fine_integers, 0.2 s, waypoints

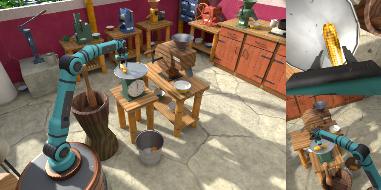R 919 -48 864, -1 0 -100, -78 63 1, 57. Camera -388 -944 1705, 70 38 -60, 44 -89 -4
91889,-4786,86436,13475,-28330,-60,5712

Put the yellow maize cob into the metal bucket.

91845,-4767,84489,13483,-28348,-45,5712
